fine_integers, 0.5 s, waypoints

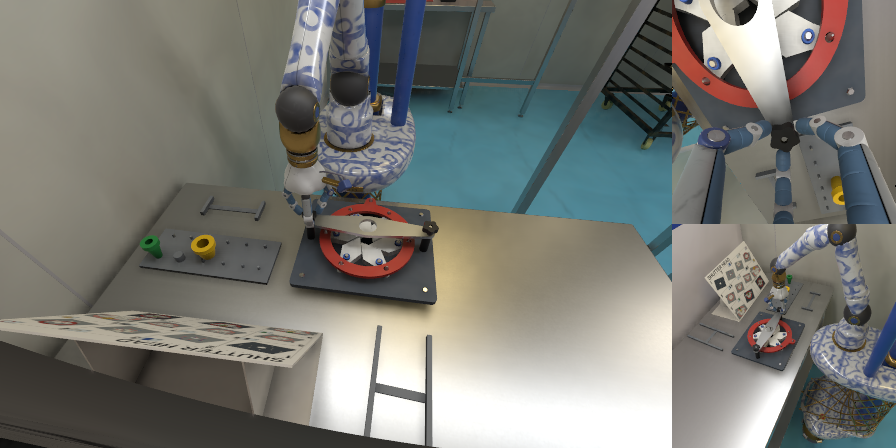R 439 -41 119, 0 0 -100, 68 -73 0, 34, tips 0 -24 145, 23 10 146, -23 12 146. Base. Camera 920 108 620, -67 -12 -73, -16 99 -1
43898,-4131,11917,-29223,-11514,-12,3410,0,-2442,14540,2314,1026,14582,-2253,1177,14584,0,0,0

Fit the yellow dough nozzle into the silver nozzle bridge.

45398,-9353,14612,-29769,-10039,-25,6680,0,-4058,14642,3600,1997,14681,-3590,2061,14694,3,4,1
